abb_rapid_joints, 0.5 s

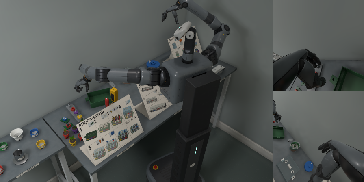R joints 77 78 -32 108 98 -89 22, 552 -210 570, 1 0 -100, 87 50 0, 96, tips 17 -13 122, 29 106 123, 6 107 125, -18 107 121. L joints 68 85 -92 75 -114 48 -103, 587 541 150, 2 -1 -100, -58 -82 0, 42, tips 17 -18 123, 26 -76 125, 6 -76 125, -13 -40 67. Torso joints 794. Base. Camera -930 844 1366, 69 -35 -64, -46 -89 -1
T_ROB_R: MoveAbsJ [77.2,77.9,-31.9,107.6,97.5,-88.8,22.1], vmax, fine, tool0;
T_ROB_R: g_MoveTo 96.0;
T_ROB_R: Set_thumb [16.8,-12.7,121.9];
T_ROB_R: Set_index [29.1,106.0,123.5];
T_ROB_R: Set_middle [5.6,107.0,124.6];
T_ROB_R: Set_ring [-18.0,106.8,121.1];
T_ROB_L: MoveAbsJ [67.7,85.4,-91.9,74.6,-113.5,47.9,-102.8], vmax, fine, tool0;
T_ROB_L: g_MoveTo 42.2;
T_ROB_L: Set_thumb [16.9,-17.6,123.5];
T_ROB_L: Set_index [26.2,-76.3,124.6];
T_ROB_L: Set_middle [5.6,-76.3,124.6];
T_ROB_L: Set_ring [-13.1,-40.3,67.2];
Set_torso [793.5];
Set_base [0.0,0.0,0.0];

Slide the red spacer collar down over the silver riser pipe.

T_ROB_R: MoveAbsJ [77.2,77.8,-31.9,107.5,97.4,-88.8,22.0], vmax, fine, tool0;
T_ROB_L: MoveAbsJ [60.4,81.6,-91.8,56.8,-106.6,44.8,-104.8], vmax, fine, tool0;
T_ROB_L: Set_thumb [16.8,-18.3,123.5];
T_ROB_L: Set_index [26.2,-76.8,124.6];
T_ROB_L: Set_middle [5.6,-76.7,124.6];
T_ROB_L: Set_ring [-13.3,-40.4,66.4];
